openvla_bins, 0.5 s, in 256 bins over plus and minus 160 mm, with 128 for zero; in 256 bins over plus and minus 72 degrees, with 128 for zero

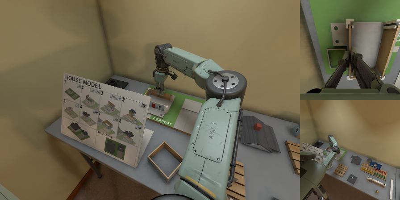R 64 -48 781, -1 75 66, -44 59 -67, 3. Base. Camera 1317, 0 -74 -67

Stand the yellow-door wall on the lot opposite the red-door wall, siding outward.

128 128 128 128 128 128 35 128 128 128
